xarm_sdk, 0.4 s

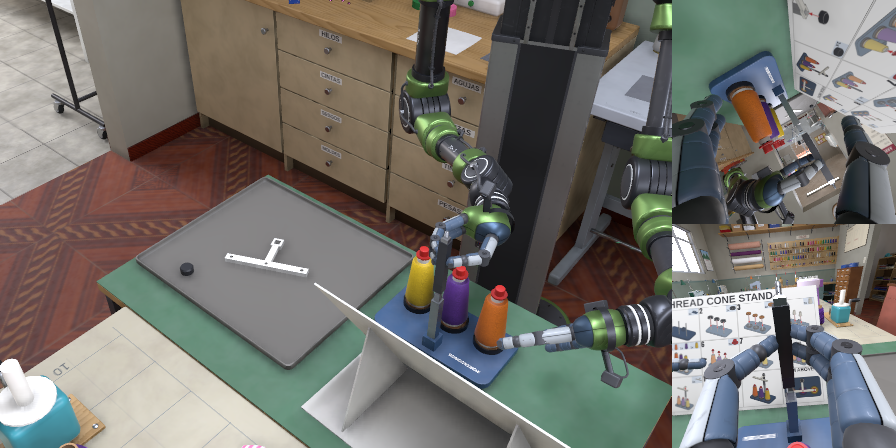R 576 -69 1048, 92 -39 0, -39 -92 1, 9, tips 0 -13 144, 12 13 146, -12 13 147. L 626 90 958, -7 -78 -62, 70 -48 53, 126, tips 0 75 145, 12 -74 147, -12 -74 147. Base. Camera 1405 45 1787, -73 -27 -63, -35 94 0
right.set_servo_cartesian([576.4, -69.1, 1048.3, 111.9, -89.7, 44.9])
right.set_gripper_position(63)
right.move_thumb(0.0, -13.4, 144.0)
right.move_index(11.5, 13.1, 146.1)
right.move_middle(-11.5, 13.0, 146.5)
left.set_servo_cartesian([626.4, 89.6, 957.8, 139.5, 35.8, 29.1])
left.set_gripper_position(850)
left.move_thumb(0.0, 75.1, 145.4)
left.move_index(11.5, -74.1, 146.5)
left.move_middle(-11.5, -74.1, 146.5)
base.move(0.0, 0.0, 0.0)

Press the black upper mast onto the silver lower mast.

right.set_servo_cartesian([574.1, -69.2, 1043.1, 171.3, -89.9, -17.6])
right.set_gripper_position(0)
right.move_thumb(0.0, 11.8, 130.9)
right.move_index(11.5, -10.7, 134.2)
right.move_middle(-11.5, -12.8, 133.6)
left.set_servo_cartesian([626.4, 89.5, 957.9, 139.5, 35.8, 29.1])
base.move(0.1, 0.0, 0.0)
